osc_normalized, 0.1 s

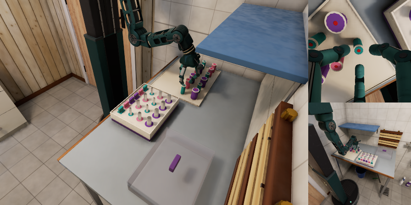R 492 4 944, 3 -12 -99, -89 -46 3, 39, tips 0 -28 152, 24 14 152, -24 14 152. Base. Camera 776 -705 1468, -41 60 -68, 81 59 4

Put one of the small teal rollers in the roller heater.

[-0.001, 0.000, -0.021, 0.050, 0.007, -0.067, 0.47, 0.000, 0.000, 0.000, 0.000, 0.000, 0.000, 0.000, 0.000, 0.000, 0.000, 0.000, 0.000]
